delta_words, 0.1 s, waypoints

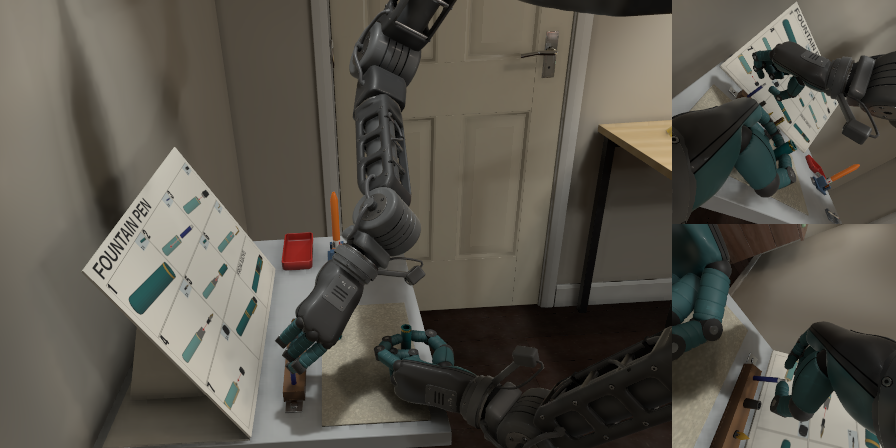R -86 494 604, -63 76 16, -24 0 -97, 11, tips 18 29 107, 18 65 108, 6 43 74, -10 40 67. L 69 508 657, -19 -1 98, 98 -1 19, 3, tips 18 -33 107, 18 -58 107, 6 -45 63, -10 -43 56. Base. Camera 559, -2 44 90, 100 6 0

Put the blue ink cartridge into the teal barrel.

R right 0 tipaway 0 close 1t500500500i500500500m500500501r500499500 L down 1 tipnear 1 close 3t499496497i500504499m500500500r500500500 B500500500
